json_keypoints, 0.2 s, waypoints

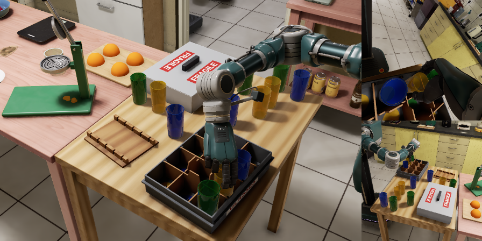R 379 78 101, 0 0 -100, -60 80 0, 52, tips 15 12 124, 24 79 126, 6 78 126, -10 43 56, -22 42 51. Camera 130 726 832, 39 -67 -63, -87 -50 0
{"arm": {"points": [378.4, 78.2, 221.1, 400.2, 49.7, 101.2, 357.4, 107.3, 101.1], "thumb": [15.5, 11.9, 124.5], "index": [24.3, 79.0, 125.5], "middle": [6.5, 78.3, 125.5], "ring": [-10.5, 43.2, 55.5], "little": [-22.0, 41.5, 50.8]}}

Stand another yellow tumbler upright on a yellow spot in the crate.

{"arm": {"points": [378.7, 75.8, 239.4, 404.5, 41.2, 119.3, 353.5, 111.3, 119.4], "thumb": [15.5, 6.5, 124.5], "index": [24.3, 87.6, 125.5], "middle": [6.5, 87.6, 125.6], "ring": [-10.4, 41.6, 59.6], "little": [-21.5, 40.0, 53.8]}}
